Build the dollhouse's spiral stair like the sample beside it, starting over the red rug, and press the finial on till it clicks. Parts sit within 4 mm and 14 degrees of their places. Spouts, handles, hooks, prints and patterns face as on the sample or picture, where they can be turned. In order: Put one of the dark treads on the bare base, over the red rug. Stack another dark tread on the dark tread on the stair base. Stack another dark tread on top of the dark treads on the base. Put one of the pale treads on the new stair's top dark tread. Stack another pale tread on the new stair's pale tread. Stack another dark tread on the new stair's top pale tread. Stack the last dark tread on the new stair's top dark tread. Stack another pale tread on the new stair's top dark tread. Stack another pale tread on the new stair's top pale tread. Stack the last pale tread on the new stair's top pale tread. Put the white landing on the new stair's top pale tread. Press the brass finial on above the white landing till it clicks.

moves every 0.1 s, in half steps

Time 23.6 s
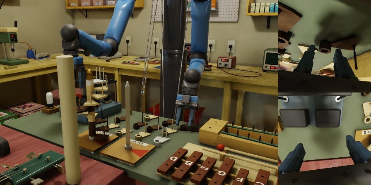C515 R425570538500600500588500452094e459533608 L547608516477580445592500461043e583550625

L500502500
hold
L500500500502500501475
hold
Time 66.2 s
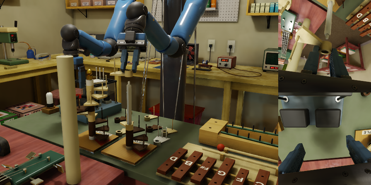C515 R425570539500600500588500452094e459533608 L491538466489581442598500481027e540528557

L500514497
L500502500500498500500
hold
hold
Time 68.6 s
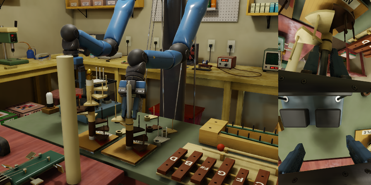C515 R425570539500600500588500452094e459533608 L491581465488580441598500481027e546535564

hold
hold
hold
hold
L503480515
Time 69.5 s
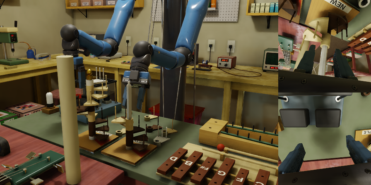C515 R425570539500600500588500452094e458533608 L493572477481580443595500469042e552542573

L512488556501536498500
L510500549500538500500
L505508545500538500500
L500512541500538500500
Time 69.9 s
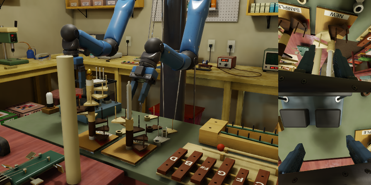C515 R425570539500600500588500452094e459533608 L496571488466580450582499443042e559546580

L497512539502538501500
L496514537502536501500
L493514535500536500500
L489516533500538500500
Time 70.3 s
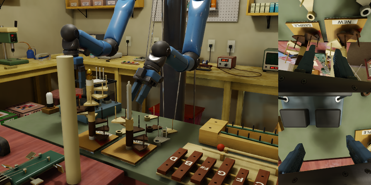C515 R425570539500600500588500452094e459533608 L494574496453580462563500422042e563548584

L484516530500538500500
L482518529501536498500
L480516528501536498500
L480514528500538500500
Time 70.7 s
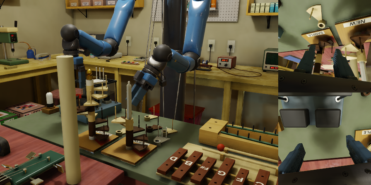C515 R425570539500600500588500452094e459533608 L491578503445581477538500407042e563548583

L482514526500538500500
L484514526500538500500
L487512526500536500500
L492510527500536500500
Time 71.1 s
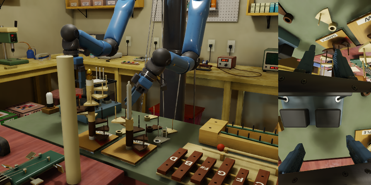C515 R425570539500600500588500452094e459533608 L487581509441581494510500400042e562547580

L493508528500538500500
L495508529500538500500
L496508530500536500500
L495510532502536501500
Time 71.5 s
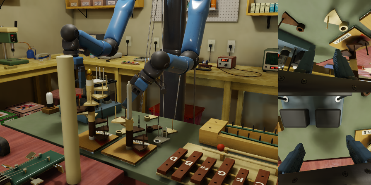C515 R425570539500600500588500452094e459533608 L486583515442580511481499402042e560546577

L493510535500538500500
L490512535500538500500
L488512534501536498500
L487514536501536498500
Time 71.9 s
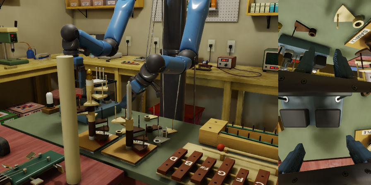C515 R425570539500600500588500452094e459533608 L483586523447580528454500411042e557544574

L486518537500538500500
L486524540500536500500
L483528540500534500500
L481534536500526500500
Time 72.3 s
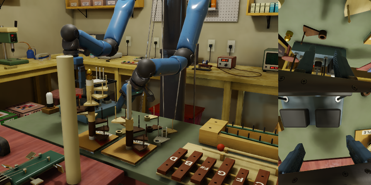C515 R425570539500600500588500452094e459533608 L480590530456580540433500426042e552542572

L483534528500516500500
L490520515500508500500
hold
hold
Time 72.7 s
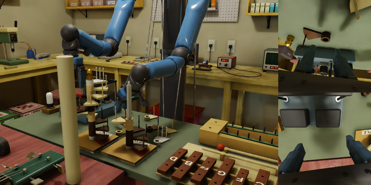C515 R425570539500600500588500452094e459533608 L477596535461580545425500434042e550541572

hold
L495516506
L489534514
L484544520
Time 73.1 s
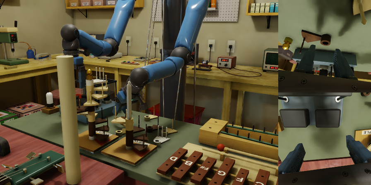C515 R425570539500600500588500452094e459533608 L476601537460580545425500434042e549541572

L481546521
L485538516
L491524511
L496510505497498500500
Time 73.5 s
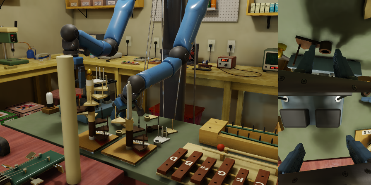C515 R425570539500600500588500452094e459533608 L473608541460580544425500433042e547540572

hold
L502498501500500500500
L502498501500500500477
L500500500500500500500
hold
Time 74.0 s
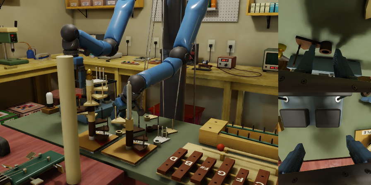C515 R425570539500600500588500452094e459533608 L473609541460581544426500433042e548540573

hold
hold
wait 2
L500498500500500500492
hold
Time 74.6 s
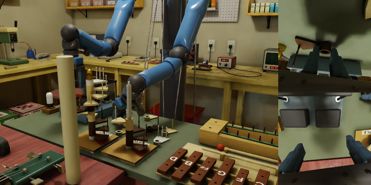C515 R425570539500600500588500452094e459533608 L473608541460581544426500433027e547540573

hold
L502476497500498500500
L503452490500492500500
L505436478500480500500
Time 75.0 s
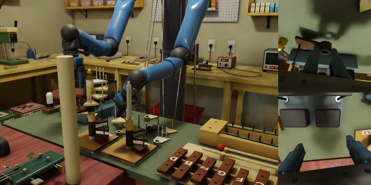C515 R425570539500600500588500452094e459533608 L473601539458581542429500429027e549541574

L509430466500470500500
L511438460500466500500
L509450456502464501500
L509460456502464501500
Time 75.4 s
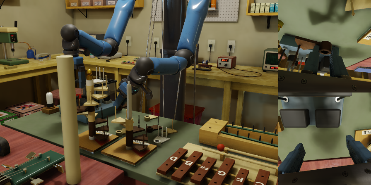C515 R425570539500600500588500452094e459533608 L476589530448581529450500413027e554544576

L510464455500464500500
L512466456500464500500
L513466454500464500500
L515466456500464500500
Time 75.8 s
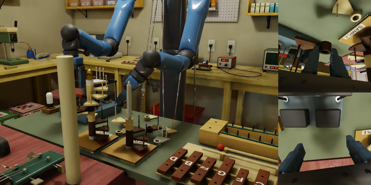C515 R425570539500600500588500452094e459533608 L478581519442581514476500403027e557545577

L516464454500464500500
L515462453500464500500
L515460453500464500500
L517456452500464500500
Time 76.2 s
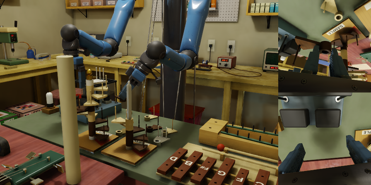C515 R425570539500600500588500452094e459533608 L482572509441581498504500400027e558545576

L520452452500464500500
L519446454500464500500
L519444454500464500500
L519444457498464499500
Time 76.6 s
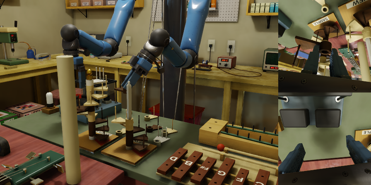C515 R425570539500600500588500452094e459533608 L486560498444581481532500405027e557544573

L517444460498464499500
L513450462500464500500
L510456462500464500500
L507464465500464500500
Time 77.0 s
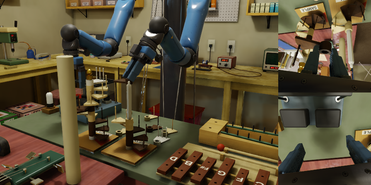C515 R425570539500600500588500452094e459533608 L489550490451581466557500418027e555541570

L506470467500464500500
L503474467500464500500
L503478467500464500500
L503482467498464499500
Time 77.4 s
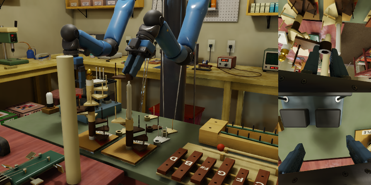C515 R425570539500600500588500452094e459533608 L490544482463581454578500437027e551538566

L502482468498464499500
L504484470500464500500
L504486470500466500500
L501488473500468500500
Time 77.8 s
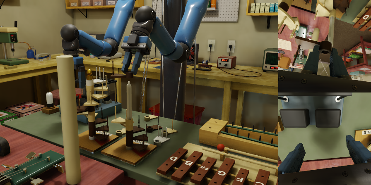C515 R425570539500600500588500452094e459533608 L491541475477581446592500460027e546535563

L501488476500472500500
L503492480500476500500
L502494484500478500500
L502496484498478499500
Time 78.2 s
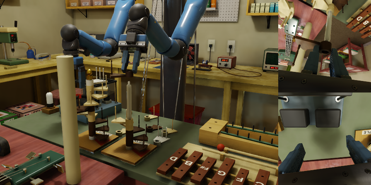C515 R425570539500600500588500452094e459533608 L491540470488581442598500478027e542531560

L501496483498480499500
L501496486500480500500
L501498486500480500500
L502502488500486500500
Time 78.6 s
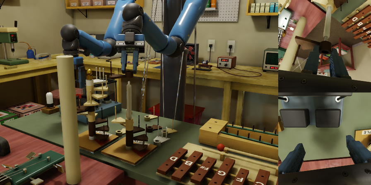C515 R425570539500600500588500452094e459533608 L491540467497581441600499493027e538528558

L502502491499490502500
L501504493499490502500
L501508496500492500500
hold
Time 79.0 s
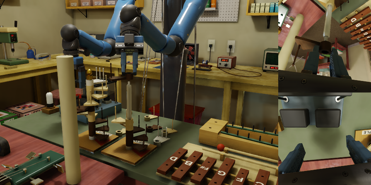C515 R425570539500600500588500452094e459533608 L492541466500581441600500500027e537526557

hold
L500500500
hold
L500500500
L500508500500498500500
L500516500
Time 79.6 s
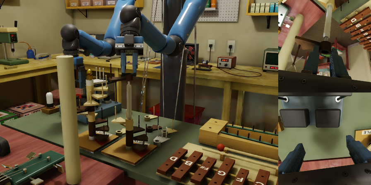C515 R425570539500600500588500452094e459533608 L492542465500581441600500500027e537526557

L499520502
L499518502
L502514501
L502512501
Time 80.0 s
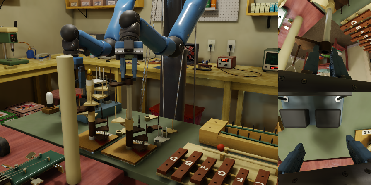C515 R425570539500600500588500452094e459533608 L491546465501581441600500501027e538528558

hold
hold
hold
L500526500
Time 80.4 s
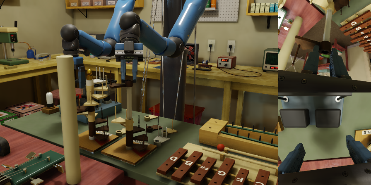C515 R425570539500600500588500452094e459533608 L491547466501581441600500501026e538528558

L500554500
L502580501
L502604501505502497500
L502622501
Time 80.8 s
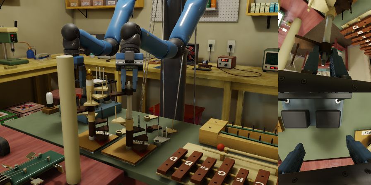C515 R426569539500600500588500452094e459533608 L491558466500579439600501502027e540530561

L501608498
L502588501
L502564504504502498516
L502546504
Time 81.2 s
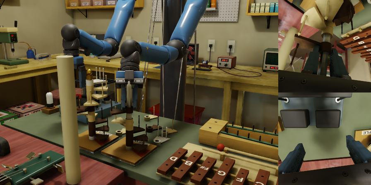C515 R426569539500600500588500452094e459533608 L491572465500580439600501502026e541532562

hold
hold
hold
L500498503500502500500
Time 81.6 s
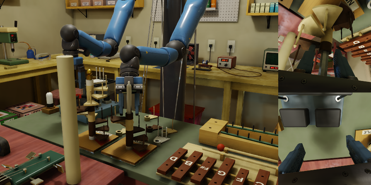C515 R425570538500600500588500452094e458533608 L491576465501581441600499501043e541532562

hold
L502498501
hold
hold
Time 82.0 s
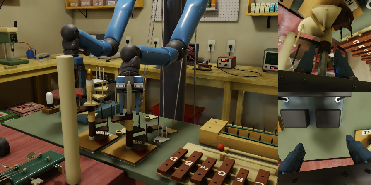C515 R425570539500600500588500452094e459533608 L492576466501581441600500500043e541532562

hold
L501486521500496500500
L502472545500492500500
L504472559500482500500
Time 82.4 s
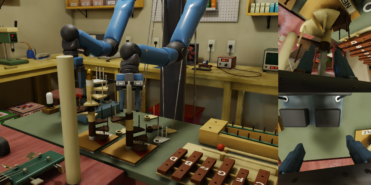C515 R425570538500600500588500452094e458533608 L492574468502581441600500503043e542534565

L507476565500470500500
L508488557500464500500
L508498547500462500500
L509504540500462500500
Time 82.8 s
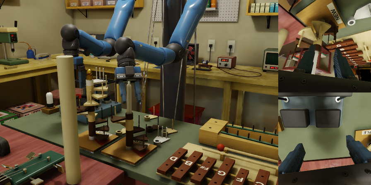C515 R425570539500600500588500452094e459533608 L493570483516581443596500528043e540536571

L509508537500462500500
L510512536501462498500
L511514537501464498500
L512518540500464500500
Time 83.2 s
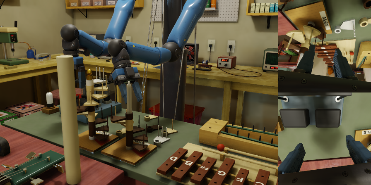C515 R425570539500600500588500452094e459533608 L495573491532581451584500554043e537535572

L512522543500462500500
L512522543500464500500
L512522543500464500500
L512524543500462500500
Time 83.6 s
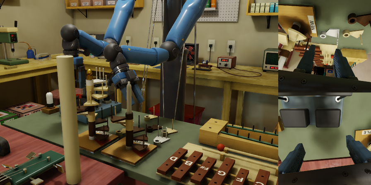C515 R425570539500600500588500452094e459533608 L498578500545581461565500576043e534534573

L510526542500464500500
L512532540501464498500
L513536536500464500500
L517542534500464500500
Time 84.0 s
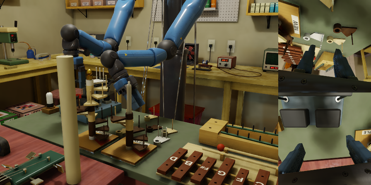C515 R425570539500600500588500452094e459533608 L501585509554580475541500591043e532532572

L518548532502464501500
L520546523502474501500
L518540512500484500500
L512524504500492500500
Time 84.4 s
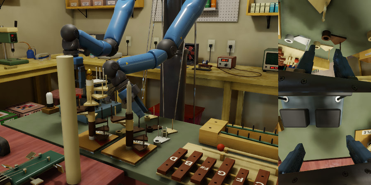C515 R425570539500600500588500452094e459533608 L505595514558580487522500598043e532531571

hold
hold
L510516500
L520534498
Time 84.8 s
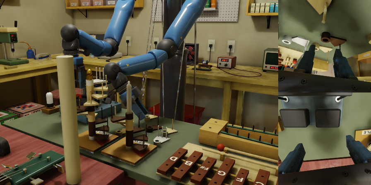C515 R425570539500600500588500452094e459533608 L506597514558580488521500598043e532532570

L525546494
L526548493
L521538496
L513522500499502502500
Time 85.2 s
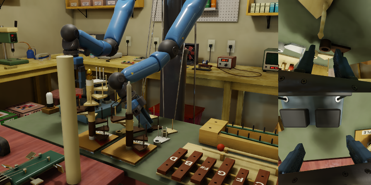C515 R425570538500600500588500452094e459533608 L511607513558580488521500598043e534532569

L506510499
hold
hold
L502500501500500500476
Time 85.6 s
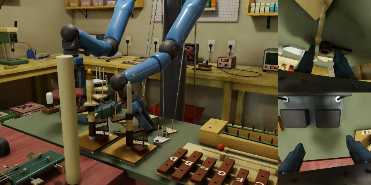C515 R425570539500600500588500452094e459533608 L512608513558581487522500598043e534532570

hold
L500498500
hold
hold
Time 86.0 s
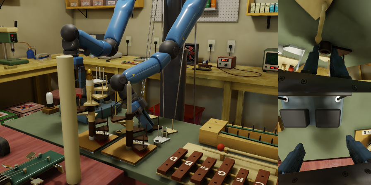C515 R425570539500600500588500452094e459533608 L512608513558581487522500598027e535533570

hold
hold
L500500500500500500491
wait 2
L501476498500504500500
L499450494500510500500
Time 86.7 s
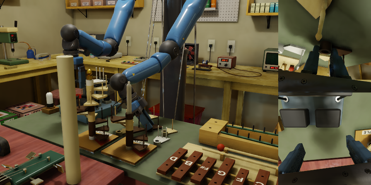C515 R425570539500600500588500452094e459533608 L512606513557581486523500597027e536534571

L497436485500520500500
L496434479501532498500
L494442475501536498500
L493452474498538499500
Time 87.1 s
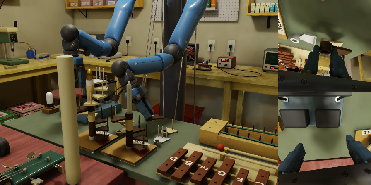C515 R425570539500600500588500452094e459533608 L511593508553581475543500590027e540538575

L493460474498538499500
L493464474500538500500
L494466475500536500500
L494468475498536499500
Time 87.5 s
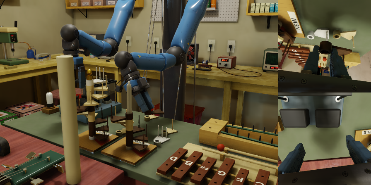C515 R425570539500600500588500452094e459533608 L509584503544581461567500574027e544541578

L493468474498538499500
L491468475500538500500
L491470475500536500500
L491468475500536500500
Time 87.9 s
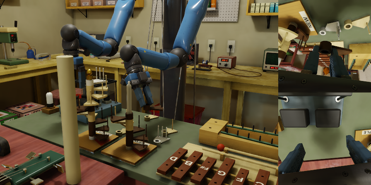C515 R425570539500600500588500452094e459533608 L507577497531581450585500552027e548543580

L491466475500536500500
L493462474500538500500
L491458473500538500500
L491452470499536502500
